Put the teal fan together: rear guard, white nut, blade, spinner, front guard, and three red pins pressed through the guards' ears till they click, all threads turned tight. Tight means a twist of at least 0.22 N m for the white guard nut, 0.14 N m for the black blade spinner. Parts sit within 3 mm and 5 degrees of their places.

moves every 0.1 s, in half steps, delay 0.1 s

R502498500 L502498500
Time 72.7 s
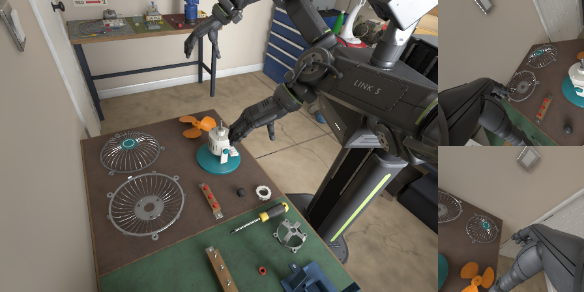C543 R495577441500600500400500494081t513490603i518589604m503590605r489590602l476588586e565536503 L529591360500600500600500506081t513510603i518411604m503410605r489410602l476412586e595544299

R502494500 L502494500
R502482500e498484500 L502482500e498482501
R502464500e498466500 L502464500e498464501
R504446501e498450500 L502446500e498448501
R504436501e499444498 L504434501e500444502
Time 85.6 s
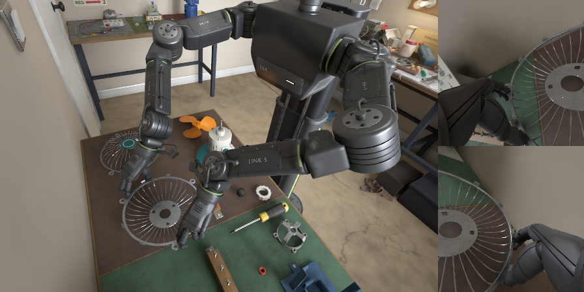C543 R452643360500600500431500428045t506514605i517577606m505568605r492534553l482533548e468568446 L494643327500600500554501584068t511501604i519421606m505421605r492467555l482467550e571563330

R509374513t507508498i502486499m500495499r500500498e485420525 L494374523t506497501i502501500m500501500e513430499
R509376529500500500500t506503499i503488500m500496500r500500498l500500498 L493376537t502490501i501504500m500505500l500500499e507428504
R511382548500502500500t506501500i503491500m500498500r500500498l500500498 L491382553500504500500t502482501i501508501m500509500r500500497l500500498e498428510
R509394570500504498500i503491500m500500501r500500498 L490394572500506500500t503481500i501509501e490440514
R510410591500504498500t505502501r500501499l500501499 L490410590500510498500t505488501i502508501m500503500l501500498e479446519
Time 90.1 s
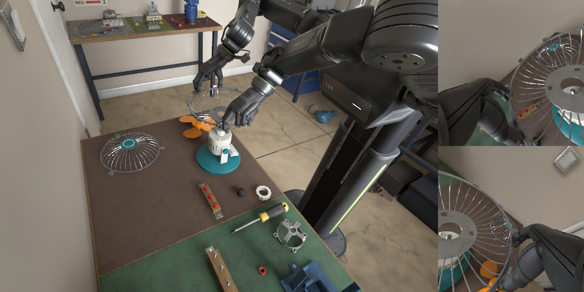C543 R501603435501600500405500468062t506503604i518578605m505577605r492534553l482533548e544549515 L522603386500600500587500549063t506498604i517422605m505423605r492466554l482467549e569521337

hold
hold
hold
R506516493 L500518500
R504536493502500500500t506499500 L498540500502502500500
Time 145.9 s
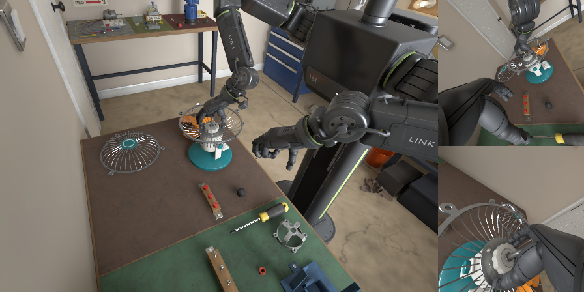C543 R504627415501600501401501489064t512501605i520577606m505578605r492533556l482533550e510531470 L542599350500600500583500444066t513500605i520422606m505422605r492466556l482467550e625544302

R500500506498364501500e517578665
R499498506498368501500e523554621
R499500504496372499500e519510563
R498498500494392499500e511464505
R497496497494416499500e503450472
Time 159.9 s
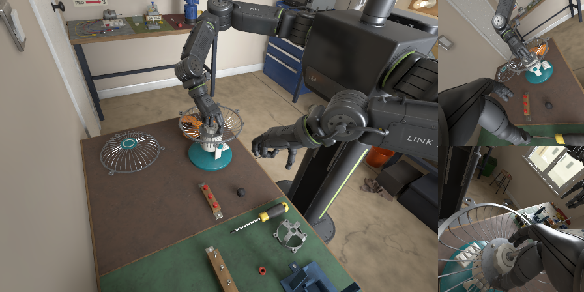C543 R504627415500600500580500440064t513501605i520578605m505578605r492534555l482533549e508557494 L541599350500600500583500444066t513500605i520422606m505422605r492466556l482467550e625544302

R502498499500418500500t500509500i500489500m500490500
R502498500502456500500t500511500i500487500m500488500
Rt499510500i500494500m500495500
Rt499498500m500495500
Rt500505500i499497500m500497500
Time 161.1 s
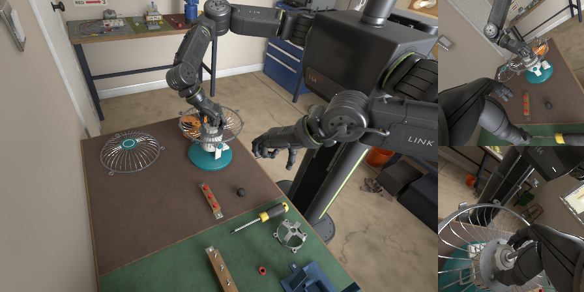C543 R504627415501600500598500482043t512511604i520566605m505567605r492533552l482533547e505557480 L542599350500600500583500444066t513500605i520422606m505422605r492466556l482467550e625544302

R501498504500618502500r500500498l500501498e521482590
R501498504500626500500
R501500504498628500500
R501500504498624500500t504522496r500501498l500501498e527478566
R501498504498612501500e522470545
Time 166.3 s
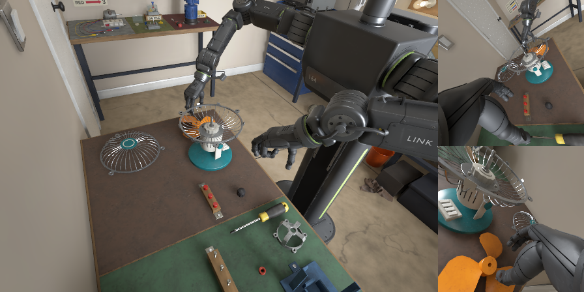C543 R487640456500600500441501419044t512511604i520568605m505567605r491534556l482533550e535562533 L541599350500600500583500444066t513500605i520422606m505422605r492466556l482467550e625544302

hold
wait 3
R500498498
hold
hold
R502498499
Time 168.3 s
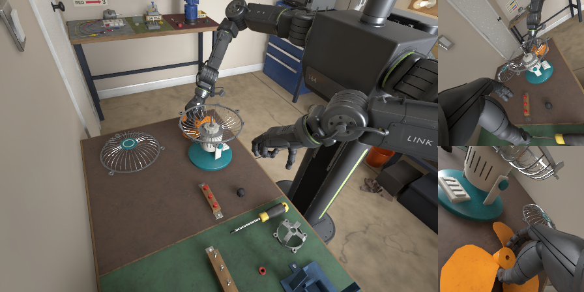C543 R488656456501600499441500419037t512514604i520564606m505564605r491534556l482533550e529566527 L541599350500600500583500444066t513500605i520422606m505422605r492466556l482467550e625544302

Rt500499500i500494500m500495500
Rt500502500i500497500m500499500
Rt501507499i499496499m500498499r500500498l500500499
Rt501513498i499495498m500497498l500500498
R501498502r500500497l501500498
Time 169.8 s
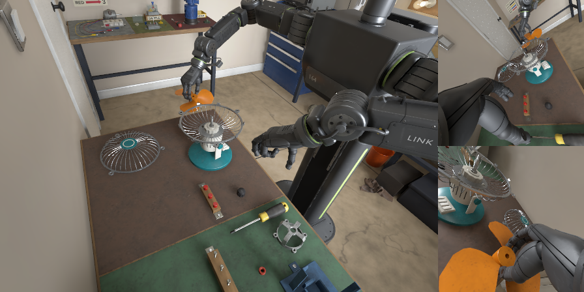C543 R483627468500600499441500419029t512517604i520560605m505559605r492534549l482534544e544563538 L542599351500600500583500444066t513500605i520422606m505422605r492466556l482467550e625544302

R518366459
R532394419
R547438386500498500500
R554474365500498500500
R560496356e411476435
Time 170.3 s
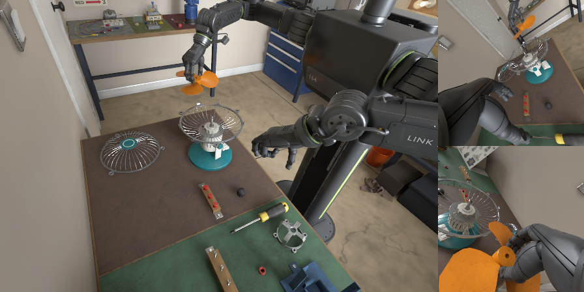C543 R488604455500600500442500419029t512517604i520560605m505559605r492535548l482535543e543560538 L541599350500600500583500444066t513500605i520422606m505422605r492466556l482467550e625544302

R561506352500498500500e402470420
R560506356e400470403
R558508366e408476399
R551506385498498500500e424480401
R541504409
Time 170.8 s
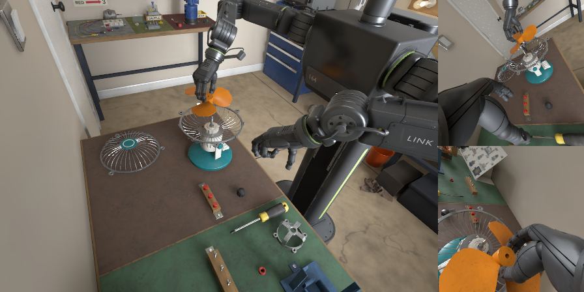C543 R500605424500600501442501418029t512517604i520560605m505559605r492535548l482535543e523555521 L541599350500600500583500444066t513500605i520422606m505422605r492466556l482467550e625544302

R526502445
hold
hold
hold
hold
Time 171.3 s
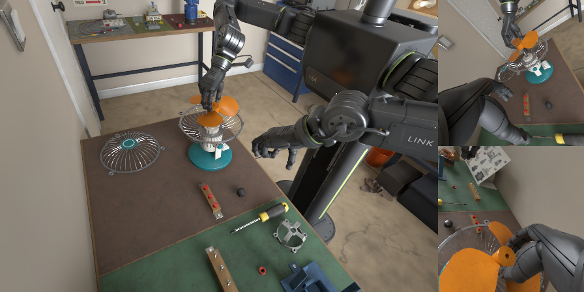C543 R504606415500600500443500418029t512517604i520560605m505559605r492535548l482535543e515553510 L542599350500600500583500444066t513500605i520422606m505422605r492466556l482467550e625544302

hold
hold
hold
R501500502
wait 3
R499514504488506497500
R497528505479510495500
R497536505479510495500
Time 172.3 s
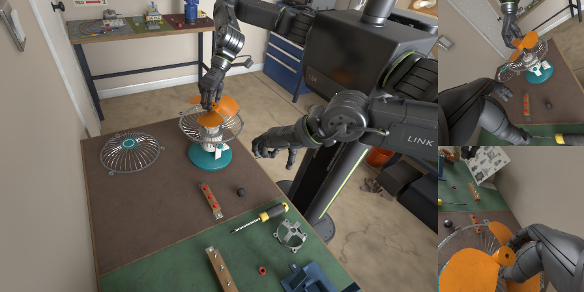C543 R504607415501600498442499418029t512517604i520560605m505559605r492535548l482535543e516553510 L542599350500600500583500444066t513500605i520422606m505422605r492466556l482467550e625544302

R499534504
R501530502
R502528500
R502528500
R502528500
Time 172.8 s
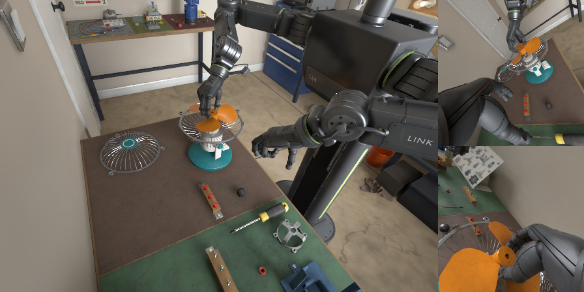C543 R504614415503599489439493421029t512517604i520560605m505559605r492535548l482535543e517559513 L541599350500600500583500444066t513500605i520422606m505422605r492466556l482467550e625544302

R504530501
R504528501
hold
R502508500
hold
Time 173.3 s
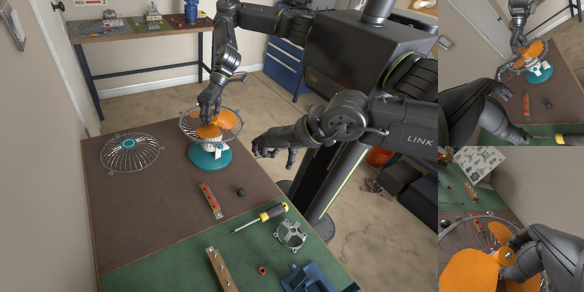C543 R504620415503599489439493421029t512517604i520560605m505559605r492535548l482535543e517561513 L541599350500600500583500444066t513500605i520422606m505422605r492466556l482467550e625544302

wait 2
Rt501506499i499497499m500498499
Rt500499500i500499500m500499500
Ri500501500m500501500
Rt500499500i500502500m500502500
Rt500498500i500503500m500503500
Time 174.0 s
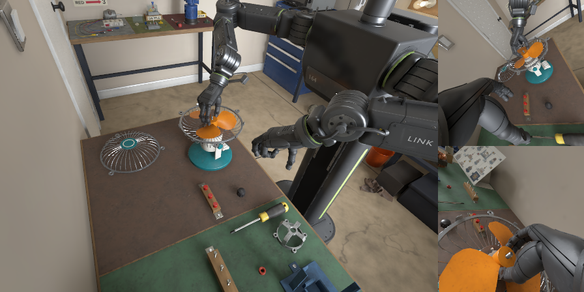C543 R504620415503599489439493421032t512516604i520561605m505560605r492535548l482535543e517562512 L542599350500600500583500444066t513500605i520422606m505422605r492466556l482467550e625544302

Rt500497500i500503500m500503500
Rt500494500i500506500m500506500r500500502l500500501
Rt501496500i500504500r500499505l501498503
Rm500504500l500499504
Rl500499502
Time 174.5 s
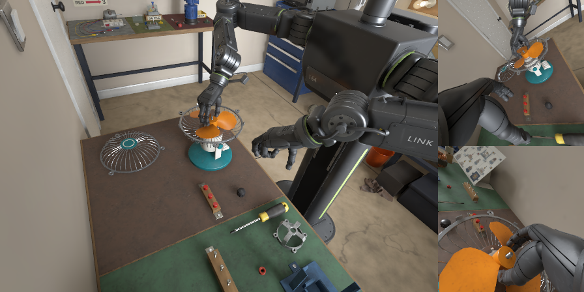C543 R504620415503599489439493421043t512511604i520567605m505566605r492534551l482533545e517562512 L542599350500600500583500444066t513500605i520422606m505422605r492466556l482467550e625544302

R501482502t500504500i499499500m500499500r500500504l500500504 L508500485500498500500
R502452500t500509500i499496500m500496500r500500502l501500502 L520500462500492500500
R513426483500504502500t500502500i500499500m500499500r500500502l501500503e493464488 L534500428500482500500
R536416447501508502500t500505500i500496500m500497500l500500501e469456441 L548500399500474502500
R558432409506514501500t500498500i501500500m500500501e446458388 L556502376500466502500
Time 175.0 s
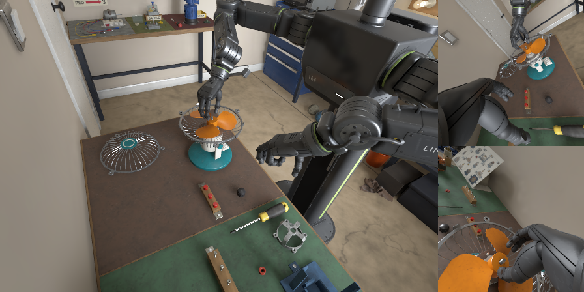C543 R504612414503599489438493422037t513516604i520565605m505565605r492534555l482533550e517559513 L545599343500600500586500450066t513500605i520422606m505422605r492466556l482467550e631547301

R575460381508518502500m500500501e436466344 L560504365500460500500
R583484366508520502500i500501500m500501500e445468305 L560506365500458498500
R588496361508522502500e467448286 L557504370499460498500
R588506363508522502500e501420273 L551500385498466500500
R584524368506522501500e533416275 L545500404498476500500
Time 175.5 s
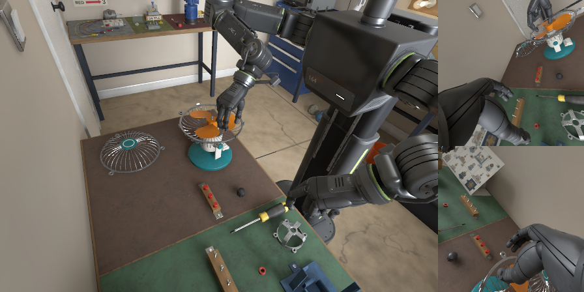C543 R520606388501600495428497431038t512514604i520565605m505565605r492534555l482533550e506550480 L557600315499600501597501476066t513500605i520422606m505422605r492466556l482467550e652557304

R570560394506522501500e543460309 L533500434498484500500
R546602429506520501500e534524356 L517500465
R523634467504516499500e520574402
R509650490502510499500e510594436
R502640500e505598462
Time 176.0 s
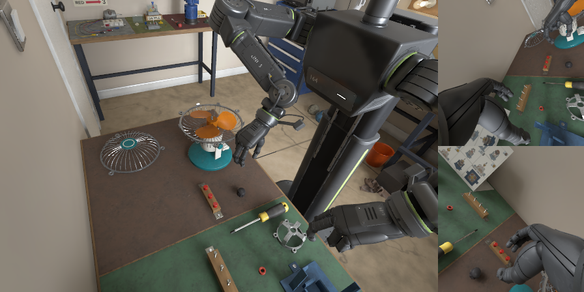C543 R531624369499600500418500443038t512514604i520565605m505565605r492534555l482533550e512545442 L562600303499600500599501485066t513500605i520422606m505422605r492466556l482467550e658561306

R503618503e502596482 Le498500500
R503584505
R503546505 L503498503
R501518504
hold
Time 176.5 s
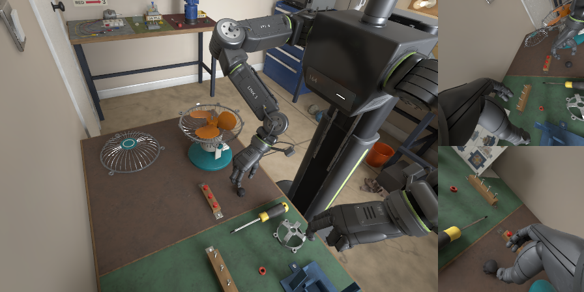C543 R531644369500600500418500443038t512514604i520565605m505565605r492534555l482533550e513562437 L562600303500600500599500485066t513500605i520422606m505422605r492466556l482467550e658561306

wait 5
R501498504 L501496504
hold
hold
hold
R500526502
R500552502
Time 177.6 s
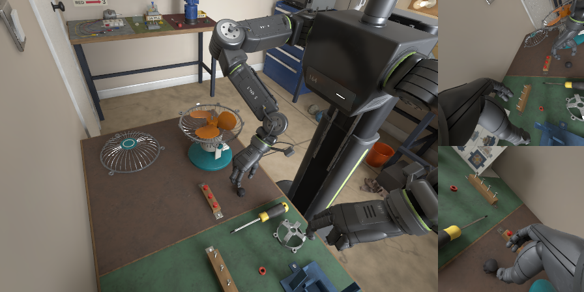C543 R531644370500600500418500443038t512514604i520565605m505565605r492534555l482533550e513563438 L562600304500600500599500485066t513500605i520422606m505422605r492466556l482467550e658561306

R499570504
R499570504e510548492
R501558504e509544496
R501542502t500503500i500497500m500497500e509538498
R501522502t500505500i500495500m500491500e503524503
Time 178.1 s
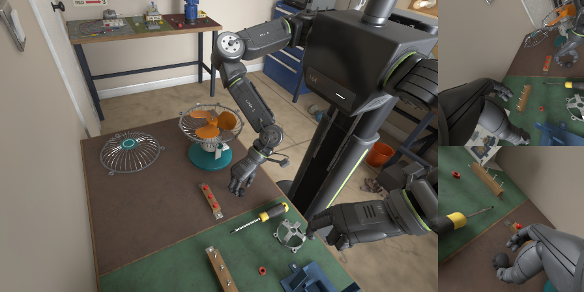C543 R531657370500600500418500443038t512514604i520565605m505565605r492534555l482533550e514572436 L562600304500600500599500485066t513500605i520422606m505422605r492466556l482467550e658561306

Rt500505500i500494500m500495500
Rt500505500i500494500m500495500
Rt500504500i500494500m500496500
Rt500504500i500496500
Rt500502500i500499500m500499500
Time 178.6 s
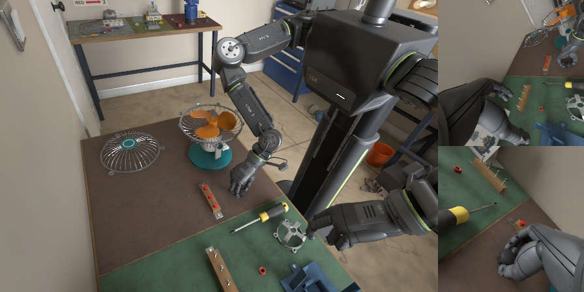C543 R531660370500600500418500443024t513520605i520557606m505557605r492534555l482533550e515575437 L562600304500600500599500485066t513500605i520422606m505422605r492466556l482467550e658561306

R501500502t501506499i499497499m500498499r500500499l500500499
R501498502t501509498i499496499r500500497l501500498
R501490502t501511497i499494498m500495498
R501478502l501500498 L498498508
R501456502r500500498l500500498 L488498530500506500500
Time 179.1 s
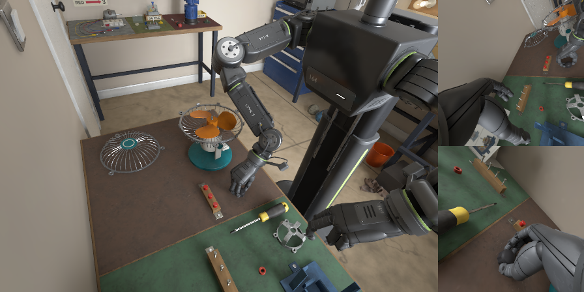C543 R531659370500600500418500443021t513522604i520556605m505556605r492534553l483533548e515575437 L562600304500600500599500485066t513500605i520422606m505422605r492466556l482467550e658561306

R500434502r500500498l500500498 L477496558500512500500
R500404502m500495499r500500498l500500498e488434507 L463496592500522500500
R500378502t500511498i499494499r500500498e487416511 L451496615500530500500
R501358502t501512497i499493499m500494498r500500498l500501498e490396514 L444496632500538500500
R500350506r500501498e498376516 L443496638500542500500
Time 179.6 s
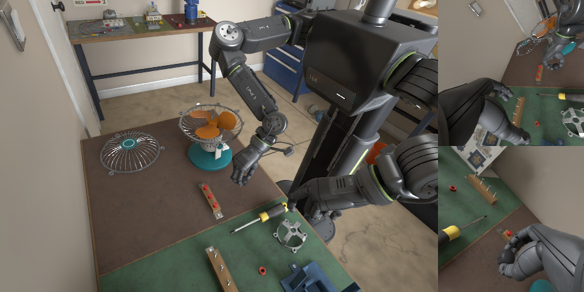C543 R531641370500600500418500443021t513522604i520555605m505555606r492533550l482533545e512565439 L555600319500600500596500472066t513500605i520422606m505422605r492466556l482467550e652557304

R493350519l500501498e503366530 L445494639502540500500
R483356535e503374554 L447494631502536500500e390446493
R466380564500494500500e493402593 L455496613502528500500e403456501
R452408585500482500500r499501499l500501499e485432626 L465496590500520500500e420466507
R449446590500454500500e483464652 L480498557500512500500e450482504
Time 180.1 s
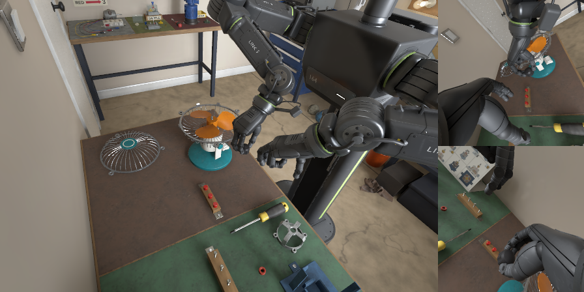C543 R527612376500600499419499442021t513522604i520555606m506555605r492534548l482534543e511539448 L543599345500600500585499448066t513500605i520422606m505422605r492466556l482467550e631546301

R455472582502426500500t501511497 L491498529e477490502
R463490567502406500500i499494498r500501499
R469498558502398500500
R473500551500400498500
R472500547500404500500t501512497
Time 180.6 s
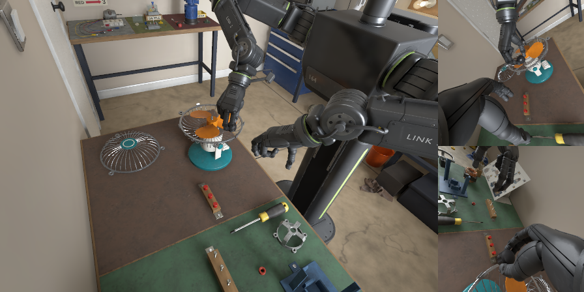C543 R518607392500600501464501407021t513522604i520555605m506555605r491536547l482535542e509535480 L541599350500600500583500445066t513500605i520422606m505422605r492466556l482467550e625543302

R471498542498408500500
R471498540498408501500
R475500543498402500500
R476500546498398500500
R475500550499394498500
